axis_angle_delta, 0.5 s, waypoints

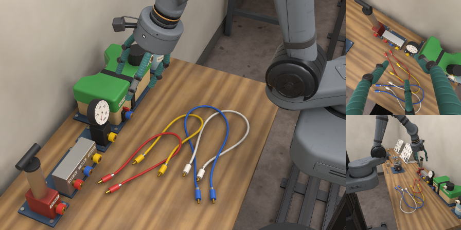R 557 117 280, 35 14 -93, 91 -30 29, 86. Base. Camera 163 832 989, 26 -65 -71, -92 -38 1

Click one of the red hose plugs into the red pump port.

position: 0.5 8.7 -3.9; rotation: 0.38 0.09 -0.92 7.0; gripper: 3.6
